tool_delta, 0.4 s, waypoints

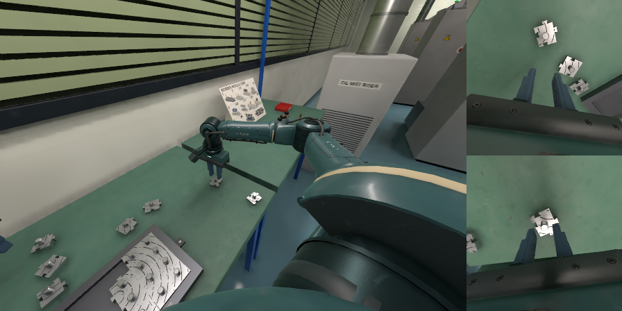R -73 440 468, 0 100 1, -86 0 51, 28. L -555 385 166, 0 100 0, 100 0 1, 28. Base. Camera 495, 0 59 81, 100 0 0

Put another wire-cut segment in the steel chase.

R500501516500500500500 L500500500 B500500500
